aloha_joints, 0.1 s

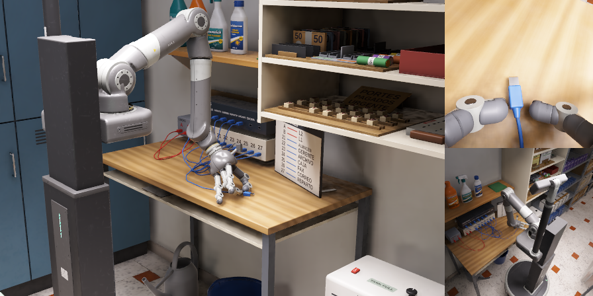R joints -5 60 -10 129 78 -46 107, 435 -232 812, 14 -70 -70, -94 -32 14, 21, tips 0 -23 158, 30 125 157, 0 21 161, -30 125 157. Torso joints 851. Camera -931 -1673 1544, 63 72 -27, 75 -66 0
[-0.086, 1.050, -0.179, 2.244, 1.366, -0.807, 1.865, 0.14, 0.000, -0.023, 0.158, 0.030, 0.125, 0.157, 0.000, 0.021, 0.161, -0.030, 0.125, 0.157, 0.851]

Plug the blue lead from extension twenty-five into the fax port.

[-0.084, 1.057, -0.178, 2.241, 1.361, -0.808, 1.870, 0.14, 0.000, -0.023, 0.157, 0.030, 0.125, 0.157, 0.000, 0.021, 0.161, -0.030, 0.124, 0.158, 0.851]
